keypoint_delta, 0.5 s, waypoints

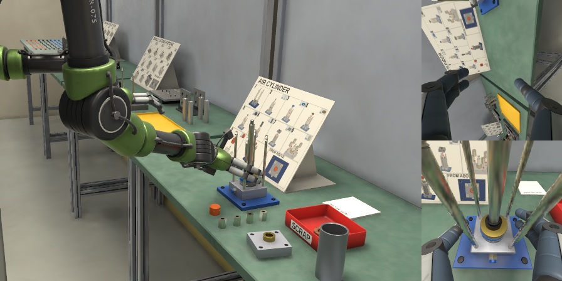R 122 493 1293, 79 47 39, 49 -10 -87, 81, tips 0 -50 145, 12 48 146, -12 49 147. L -168 381 1392, 67 56 48, -64 77 1, 80, tips 0 49 145, 12 -47 147, -12 -48 147. Base. Camera 569, 1 30 95, 100 -4 0

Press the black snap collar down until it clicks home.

R484501490495507501504496497t500500500i500500500m500500500 L500500500497504500503496500t500500500i500500500m500500500 B500500500
